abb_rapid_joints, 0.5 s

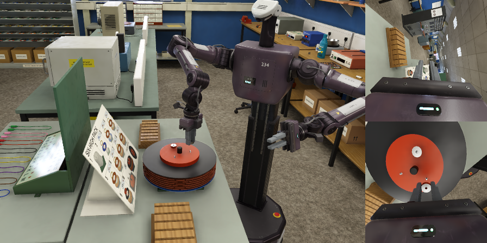R joints 111 24 -119 86 -72 20 -114, 543 -134 1015, 0 0 -100, -100 10 0, 23. L joints 37 81 -58 120 13 -9 149, 596 229 1142, 89 -44 -7, -6 -26 96, 16. Torso joints 778. Base. Camera 1569 449 1680, -77 -47 -44, -53 85 2
T_ROB_R: MoveAbsJ [111.2,24.1,-118.5,85.6,-71.7,20.5,-114.4], vmax, fine, tool0;
T_ROB_R: g_MoveTo 23.3;
T_ROB_L: MoveAbsJ [37.1,81.2,-57.9,119.7,13.2,-8.5,149.1], vmax, fine, tool0;
T_ROB_L: g_MoveTo 15.6;
Set_torso [777.5];
Set_base [0.0,0.0,0.0];

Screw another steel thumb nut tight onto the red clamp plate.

T_ROB_R: MoveAbsJ [111.3,24.6,-118.6,85.9,-71.6,20.3,-114.5], vmax, fine, tool0;
T_ROB_R: g_MoveTo 0.0;
